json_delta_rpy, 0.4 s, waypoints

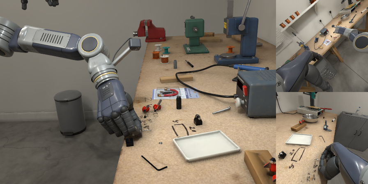R 448 -646 -3, 33 -36 -87, -71 -70 2, 0, tips 18 40 106, 20 52 108, 6 44 71, -10 41 63, -21 39 57. L 485 -80 281, -3 -9 -100, -51 86 -6, 96, tips 15 12 123, 21 -106 124, 4 -106 125, -13 -107 122, -28 -104 102. Camera 106 -1069 298, 59 73 -35, 76 -65 -7

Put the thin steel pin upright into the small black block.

{"right": {"position": {"x": 0.6, "y": -0.7, "z": 6.5}, "rotation": {"roll": -0.1, "pitch": 0.0, "yaw": 0.0}, "thumb": {"thumb_x": -0.1, "thumb_y": 2.5, "thumb_z": -0.9}, "index": {"index_x": 0.1, "index_y": -3.0, "index_z": -1.9}, "middle": {"middle_x": 0.0, "middle_y": 0.0, "middle_z": -3.6}, "ring": {"ring_x": 0.0, "ring_y": 0.4, "ring_z": -3.6}, "little": {"little_x": 0.3, "little_y": 1.5, "little_z": -3.0}}, "left": {"position": {"x": 0.2, "y": 0.0, "z": 0.0}, "rotation": {"roll": 0.0, "pitch": -0.1, "yaw": 0.0}}}
